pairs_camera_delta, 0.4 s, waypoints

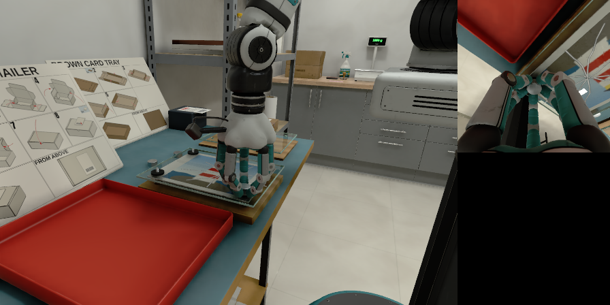R 30 66 565, -2 94 34, 59 -26 77, 21, tips 0 -18 147, 19 -5 147, 11 16 147, -11 14 147, -17 -6 146. Base. Camera 315, 3 -94 -34

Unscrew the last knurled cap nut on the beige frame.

position x=+0 y=+0 z=-1 rotation rx=+1.1 ry=-45.2 rz=-16.5 grip=-16 thumb thumb_x=+0 thumb_y=+10 thumb_z=-6 index index_x=-17 index_y=+4 index_z=-9 middle middle_x=-9 middle_y=-15 middle_z=-9 ring ring_x=+11 ring_y=-13 ring_z=-9 little little_x=+15 little_y=+5 little_z=-8 | base forward=+0 left=+0 turn_left=+0.0
